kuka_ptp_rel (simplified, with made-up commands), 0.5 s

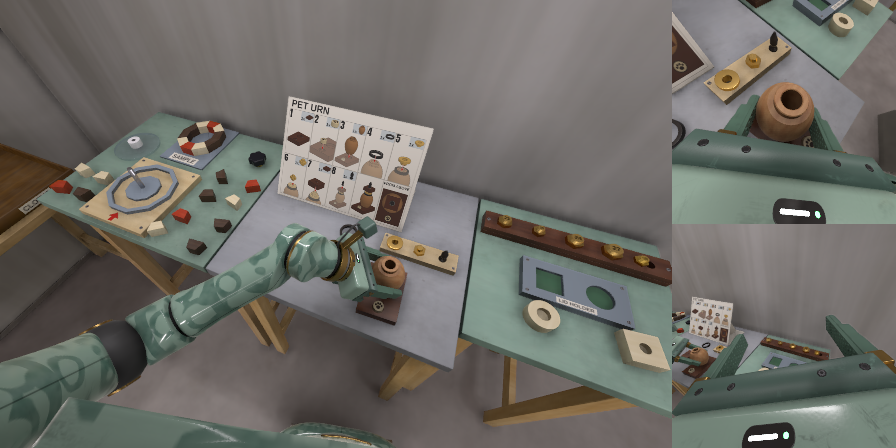R joints -10 10 95 140 -106 104 -77, 232 -465 347, 99 14 -7, 15 -96 23, 110. L joints 30 20 -52 104 -150 62 -38, 425 -54 52, 24 -74 -63, -95 -31 -1, 67. Torso joints 335. Base. Head 8 52. Camera 141 10 571, 60 9 -79, 14 -99 0

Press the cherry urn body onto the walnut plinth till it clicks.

R: PTP_REL {A1 -0.02, A2 -0.06, A3 -0.04, A4 -0.05, A5 -0.01, A6 0.00, A7 -0.11}
L: PTP_REL {A1 -0.06, A2 0.25, A3 -0.05, A4 0.48, A5 -0.21, A6 0.07, A7 0.08}
L: GRIP(96.6)
